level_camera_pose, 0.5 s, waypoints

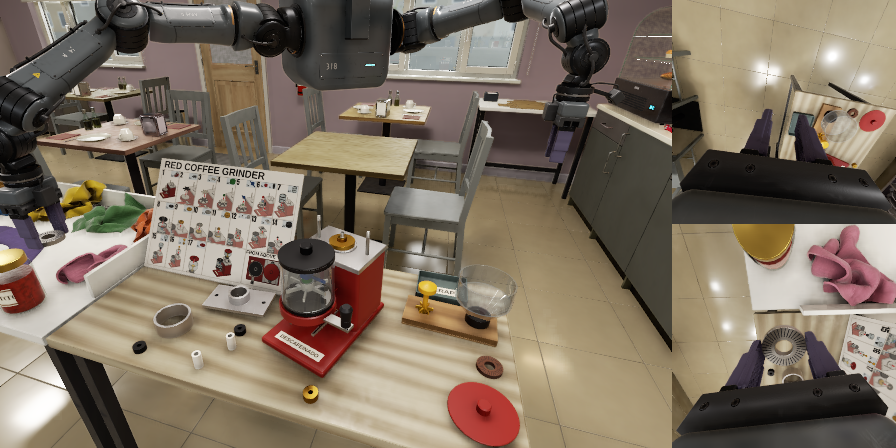R -625 391 673, 0 100 0, 14 0 99, 57. L 516 242 813, 0 100 0, -29 0 -96, 34. Base. Camera 1344, 0 47 88, 100 -1 0
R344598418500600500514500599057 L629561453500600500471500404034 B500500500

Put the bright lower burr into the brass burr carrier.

R373610419500600500513500599051
